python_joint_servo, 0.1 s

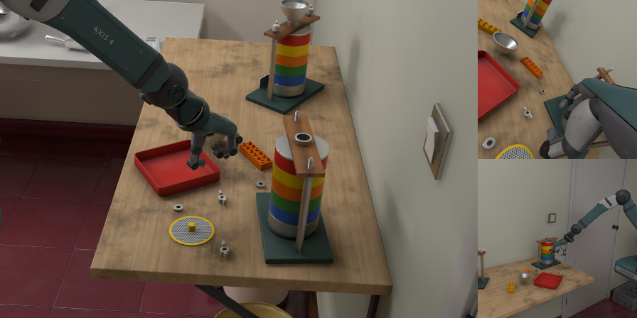R joints -46 28 108 6 0, 452 425 129, 0 0 -100, 70 71 0, 25, tips 16 19 106, 16 75 107, 6 43 74. Torso joints 665. Base. Camera 654 -562 815, -13 82 -55, 98 19 5
arm.servo_j([-0.800, 0.495, 1.891, 0.111, 0.006])
arm.gripper.move(0.025)
arm.move_thumb(0.016, 0.019, 0.106)
arm.move_index(0.016, 0.075, 0.107)
arm.move_middle(0.006, 0.043, 0.074)
torso.move(0.665)
base.move(0.000, 0.000, 0.000)

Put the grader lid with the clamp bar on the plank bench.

arm.servo_j([-0.754, 0.478, 1.769, 0.249, 0.004])
arm.gripper.move(0.027)
arm.move_thumb(0.016, 0.018, 0.106)
arm.move_index(0.016, 0.076, 0.108)
